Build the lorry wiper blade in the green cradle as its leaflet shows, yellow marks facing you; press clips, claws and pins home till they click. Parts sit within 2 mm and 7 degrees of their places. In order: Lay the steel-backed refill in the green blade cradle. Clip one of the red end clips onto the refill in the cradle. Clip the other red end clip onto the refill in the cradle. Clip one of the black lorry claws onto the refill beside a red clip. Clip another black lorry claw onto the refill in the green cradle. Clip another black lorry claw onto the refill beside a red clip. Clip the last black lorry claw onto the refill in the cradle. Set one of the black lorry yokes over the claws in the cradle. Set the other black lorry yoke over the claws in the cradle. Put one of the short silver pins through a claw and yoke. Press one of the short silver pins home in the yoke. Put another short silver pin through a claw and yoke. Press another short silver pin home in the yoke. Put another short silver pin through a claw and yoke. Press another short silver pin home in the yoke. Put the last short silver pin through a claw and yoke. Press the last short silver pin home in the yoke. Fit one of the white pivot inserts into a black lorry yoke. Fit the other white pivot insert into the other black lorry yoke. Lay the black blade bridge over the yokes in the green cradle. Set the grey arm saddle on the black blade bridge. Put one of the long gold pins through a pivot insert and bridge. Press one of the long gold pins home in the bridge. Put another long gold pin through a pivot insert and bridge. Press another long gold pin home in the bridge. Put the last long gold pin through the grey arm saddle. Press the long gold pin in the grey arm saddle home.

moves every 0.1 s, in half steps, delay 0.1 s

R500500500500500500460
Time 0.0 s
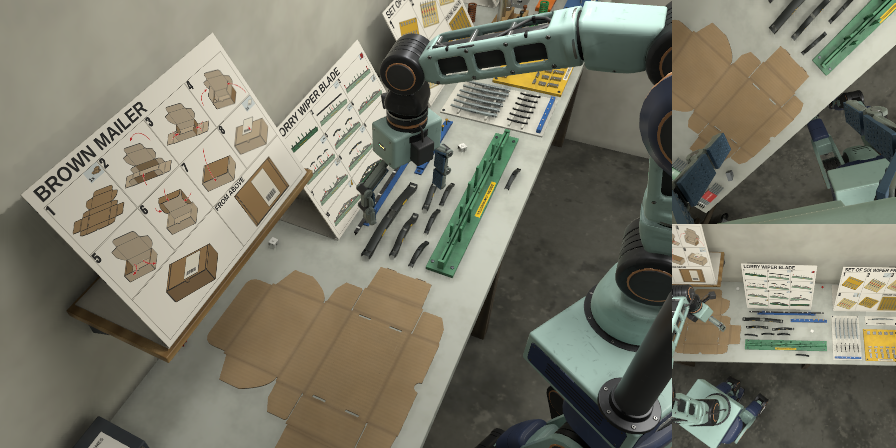C546 R517690442500600500585500553138e595596408

R501508515500492500460
R504520540500478500460
R505532566500466500460
R508542585500456500460
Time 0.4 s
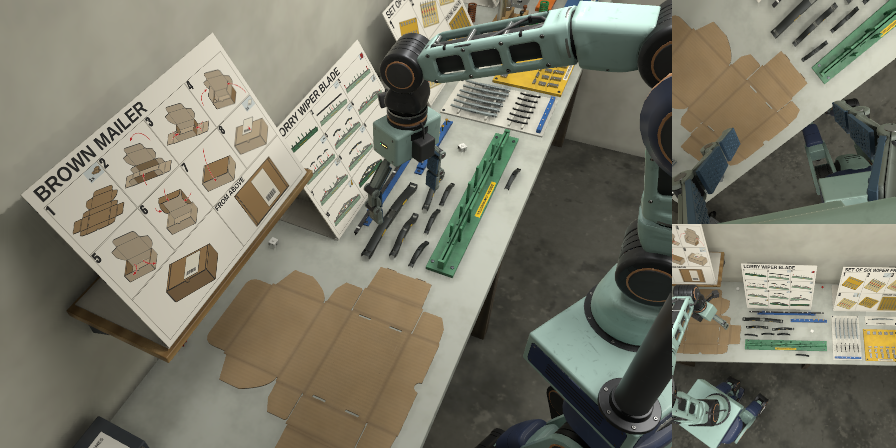C546 R518693448501600500578500562112e593597409

R508546594500450500460
R508548596500450500460
R508546594503450501460
R509548593503450501460
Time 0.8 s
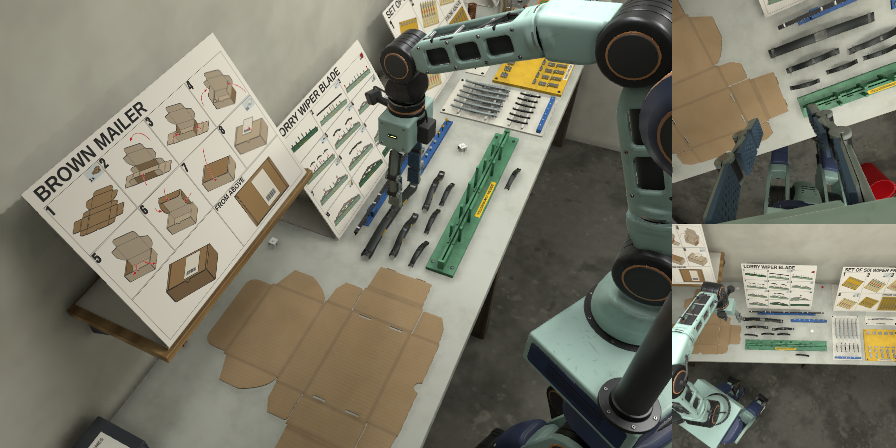C546 R520703468501600499551501586054e585600418

R508548594503450501471
R508550594501450502500
R508550594500450500500
R509550591502450499500
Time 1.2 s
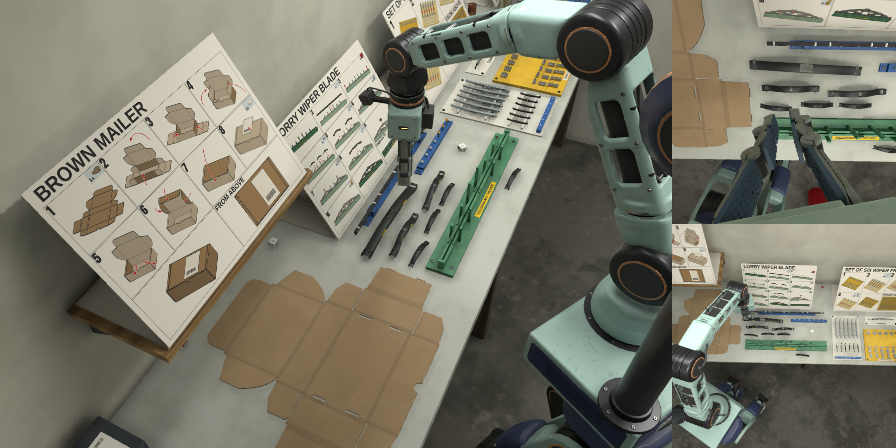C546 R521714488500600499515501599018e579606431

R507550592503450501500
R509548591503450501500
R508550594503450501500
R507550592503450501500
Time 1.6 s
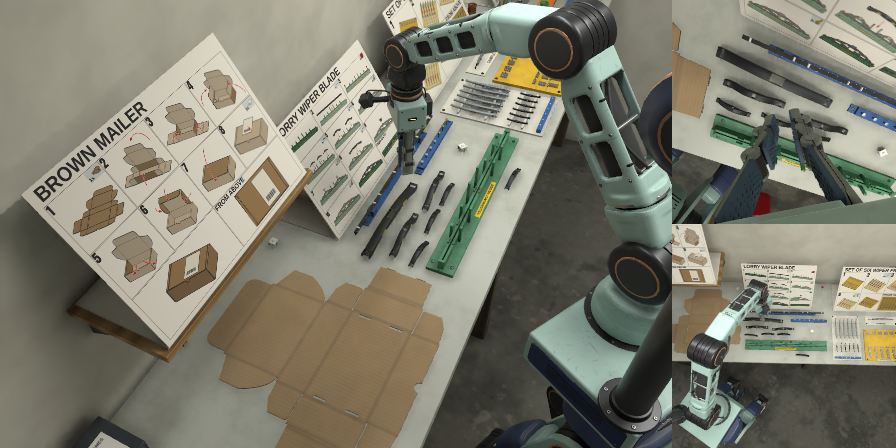C546 R523724508501600499478501597018e574615446

R509550591501450502500
R509552591501450502500
R508554594503452501500
R507554592503452501500
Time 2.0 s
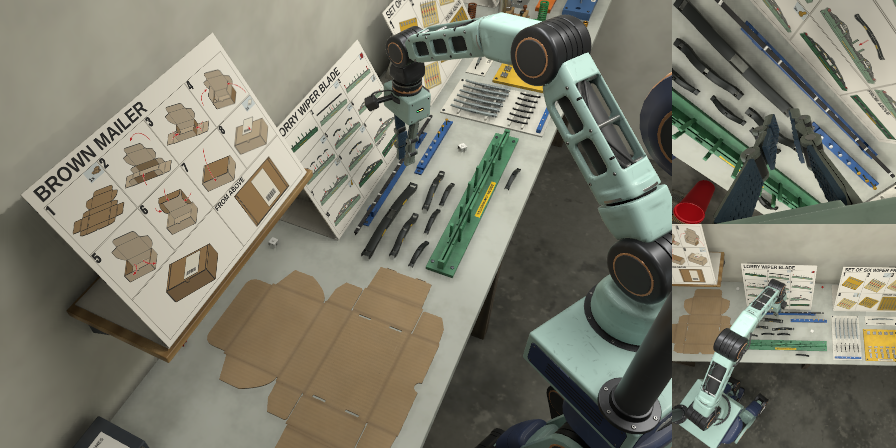C546 R525736528501600499443501582018e573630462

R508552590503452501500
R508552590503452501500
R505546580503456501500
R504538563501466502500
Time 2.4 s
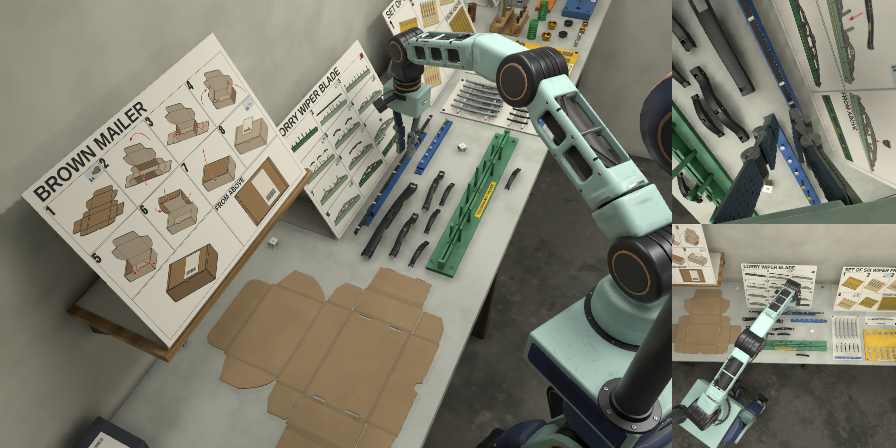C546 R527747548501600499418501557018e572651475

R501522539503480501500
R502510517503492501500
hold
hold
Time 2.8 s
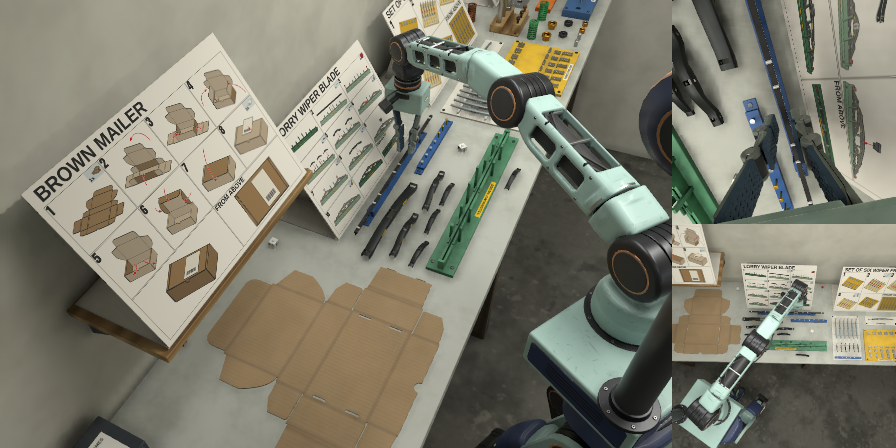C546 R527751555500600500411500546018e571666480

R497500499
R496512497500500500500
R496524497500498500500
R496526497
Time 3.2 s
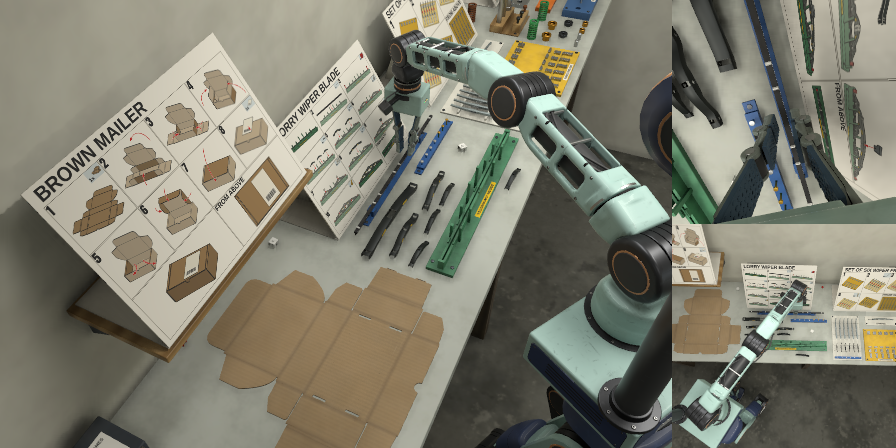C546 R527753554500600500411500546018e571665480

R499516498
R500508500
hold
hold
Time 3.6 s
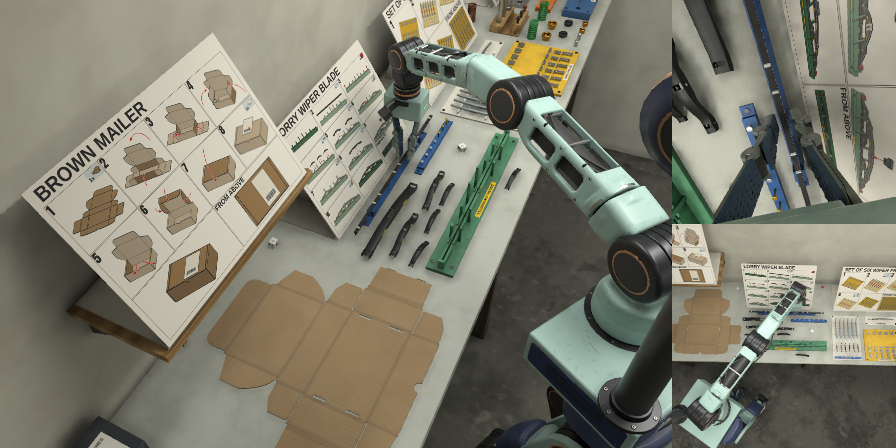C546 R527756554500600500411500545018e571667480

R500500500498500501482
hold
R500500500500500500500
hold
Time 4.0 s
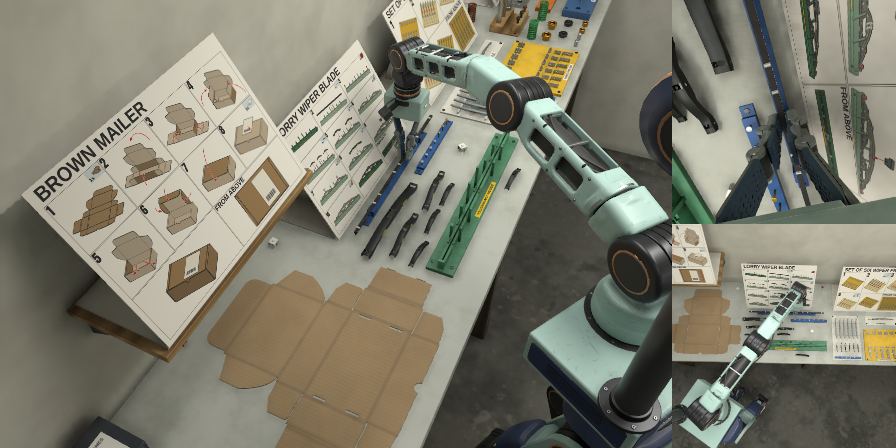C546 R527756554500600499411500545007e571668481

hold
hold
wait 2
R500486500
R504472498
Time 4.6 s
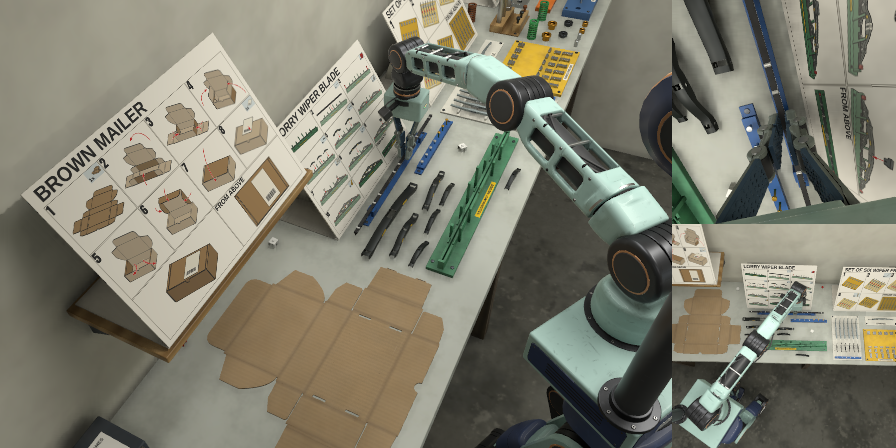C546 R527756554500600499411500545007e571668480

R524460486
R551458473498500501500
R577458461
R588464453
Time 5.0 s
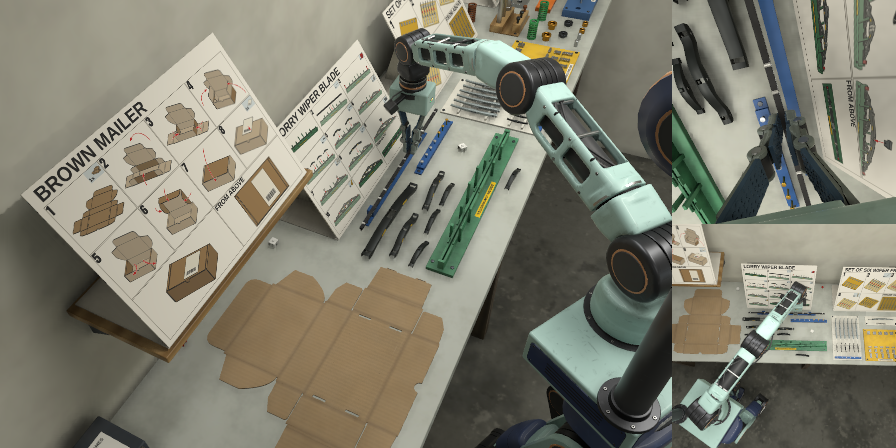C546 R532749551500600500411500545007e576655479

R593468449496500500500
R596470450
R596474450496500500500
R596478450496500500500
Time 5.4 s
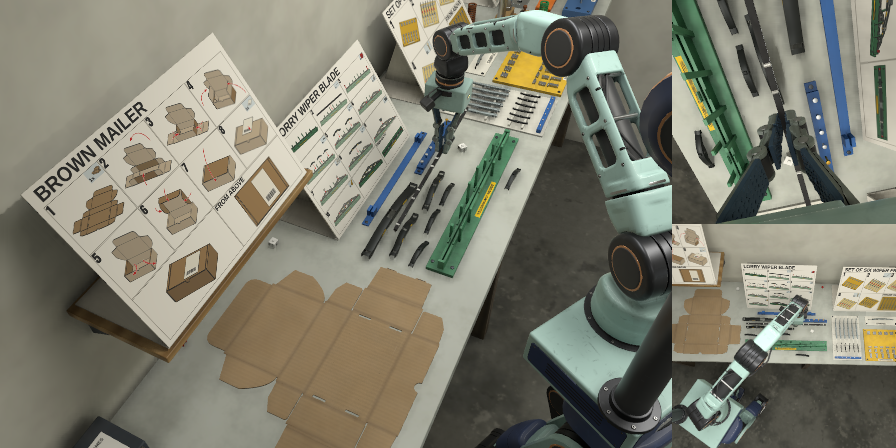C546 R551742541499600499411499546007e590633472

R592490451
R582506458496500500500
R551530473
R522548490
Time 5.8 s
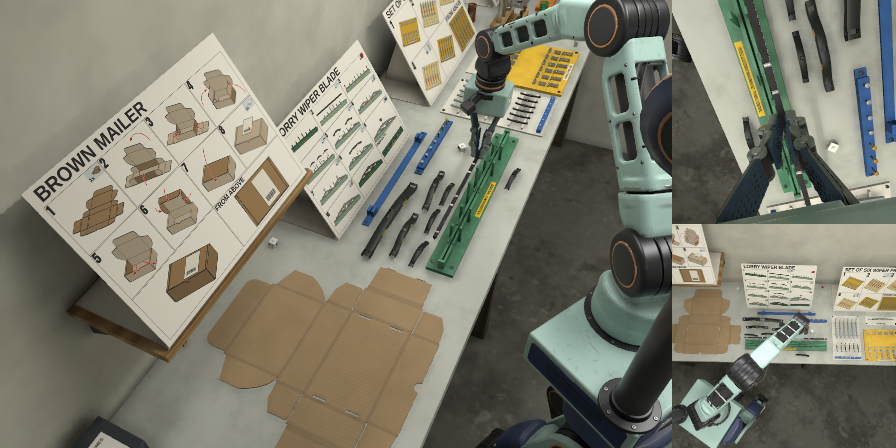C546 R571739531498600498411499546007e602622465

R504538498
hold
hold
hold
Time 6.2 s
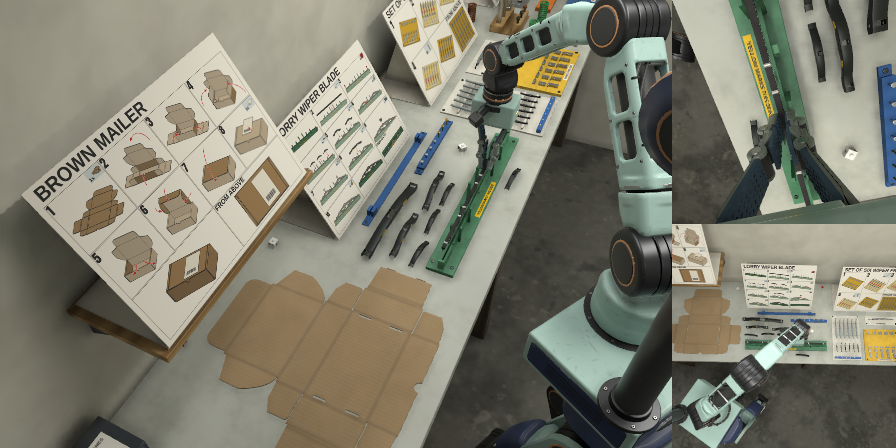C546 R574746529498600496411500546007e602624467

hold
R498502501499502498500
R499506503
R499514503
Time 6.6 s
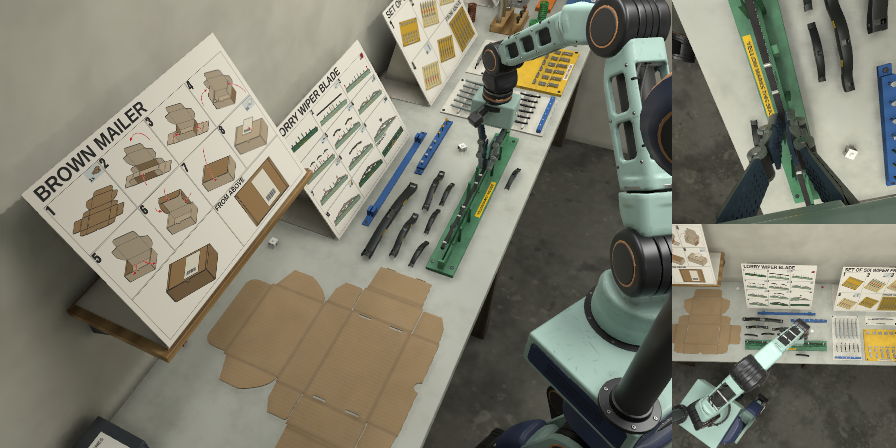C546 R574746529499600496411501546007e602624467

R500520500
R499522498
R500520500
R502514499
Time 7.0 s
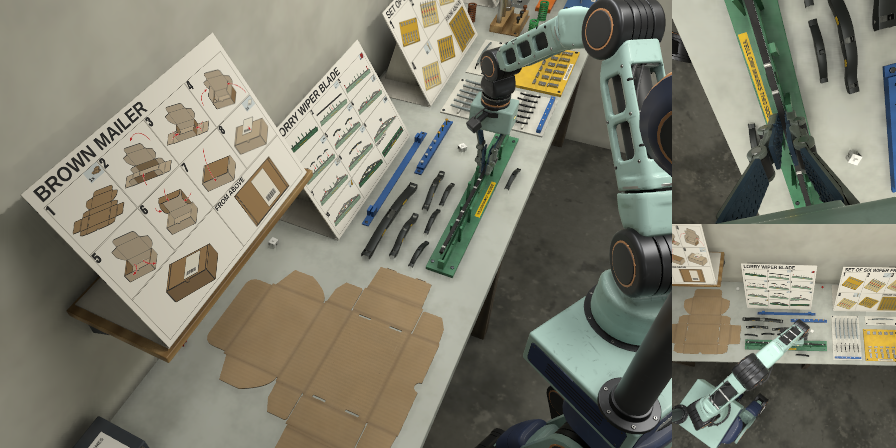C546 R573751530499600496411501546007e601626468

R504508500
R504504503
R502506504
R499506503502500499500
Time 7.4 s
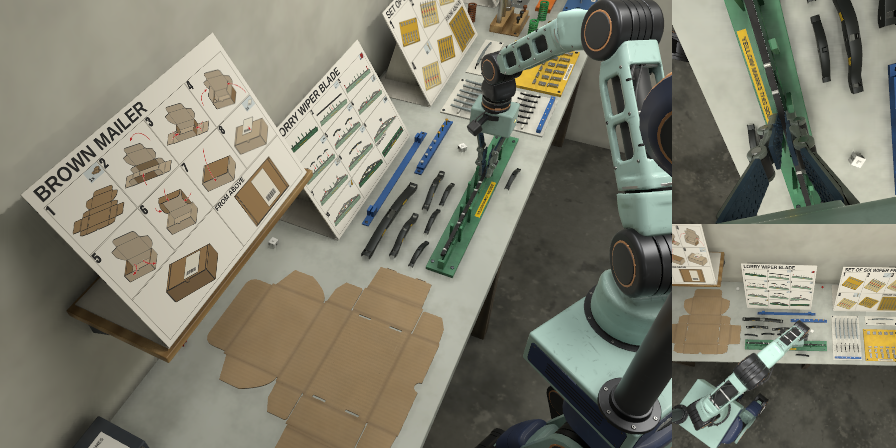C546 R574752530499600496411501546007e602627469

R498506501504500498500
R500504500504500498500
R502506499
R502508499
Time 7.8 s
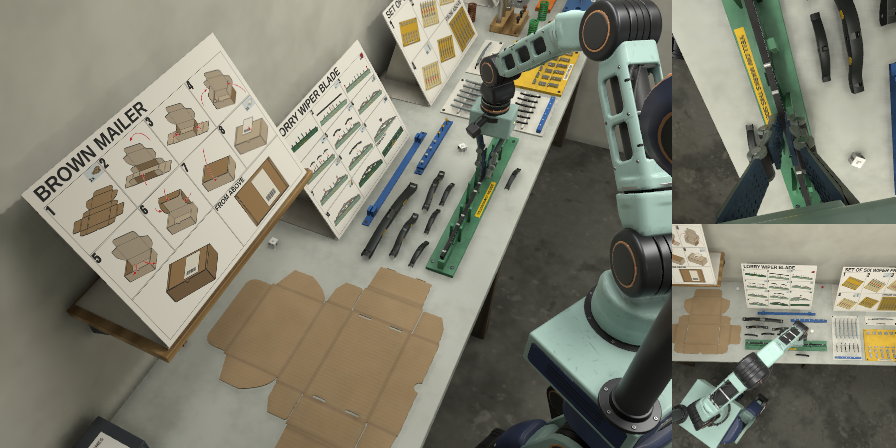C546 R574753530500600498411501546007e601627469

R499510498
hold
hold
R499486498
R499464498e496480482
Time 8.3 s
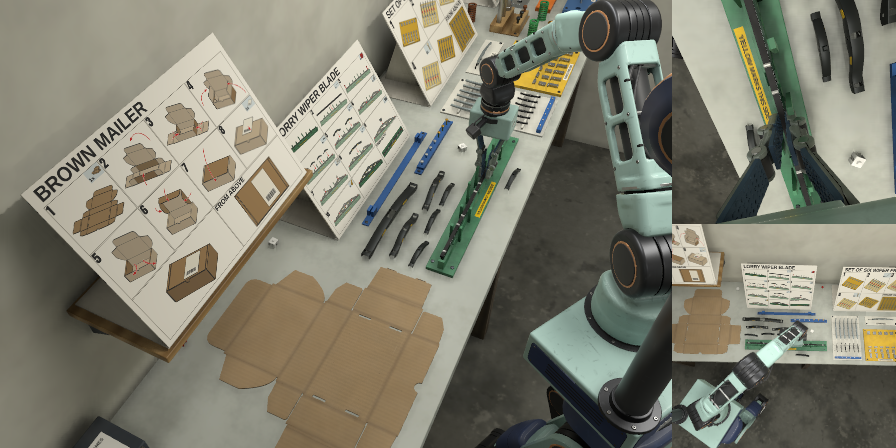C546 R574753530500600499411501546007e600627469

R499458498498500501500
R497470499495500503500
R498488501495500503500
hold
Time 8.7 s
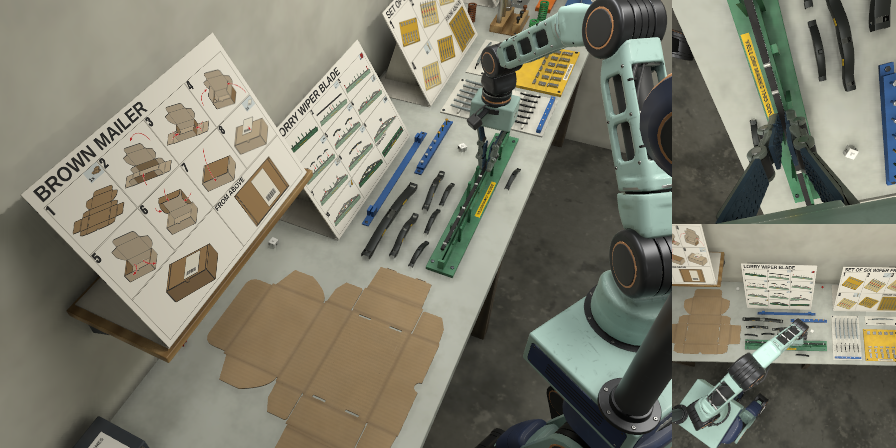C546 R574747530499600497411501546007e601624466

hold
R500502500
R502506499502500499500
R502514499
